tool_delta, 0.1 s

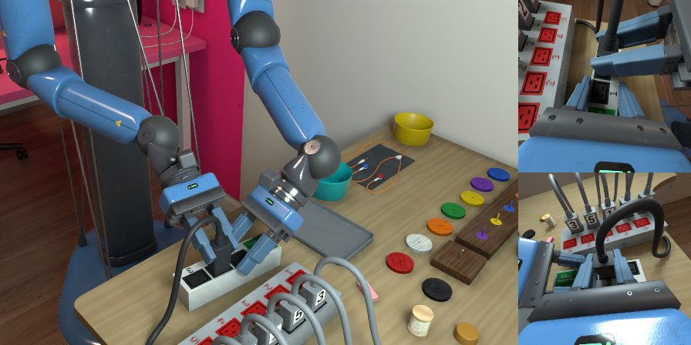R -33 551 608, 52 51 -68, -79 0 -61, 33. L -9 592 638, -62 62 -48, -61 0 79, 50. Camera 639, 3 55 83, 100 -5 0

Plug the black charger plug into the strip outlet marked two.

R489501505499498500490 L500500500500500500490
